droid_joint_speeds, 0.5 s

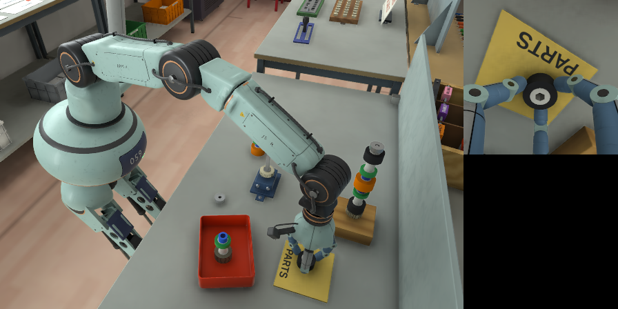R joints 18 63 45 3 63 -109, 634 -210 28, 1 0 -100, -1 100 0, 38, tips 0 -27 147, 23 13 146, -23 13 147. Torso joints 267. Base. Camera 621 -718 745, -25 72 -65, 94 33 1

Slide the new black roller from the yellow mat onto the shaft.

[0.00, -0.20, 0.04, 0.00, 0.16, 0.00, 0.84, 0.000, 0.000, 0.000, 0.000, 0.000, 0.000, 0.000, 0.000, 0.000, 0.000, 0.000, 0.000, 0.000]
